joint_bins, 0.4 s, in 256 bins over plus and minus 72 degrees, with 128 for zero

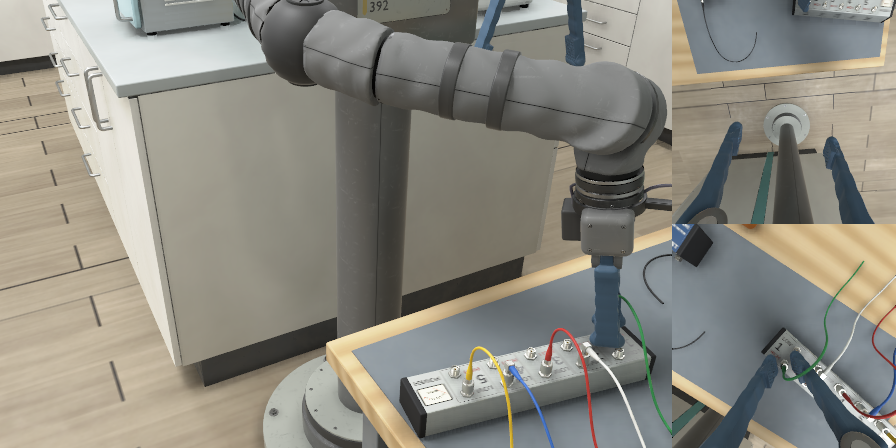R joints 84 16 -90 57 -121 90 -28, 702 -84 56, 13 12 -98, 68 -73 0, 20. L joints 113 19 -92 106 -102 109 -142, 416 2 262, 0 0 -100, -24 -97 0, 124. Camera 1103 -607 546, -77 37 -52, 43 90 -1

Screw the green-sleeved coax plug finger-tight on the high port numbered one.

128 128 128 128 128 128 128 1 128 128 128 128 128 128 128 255
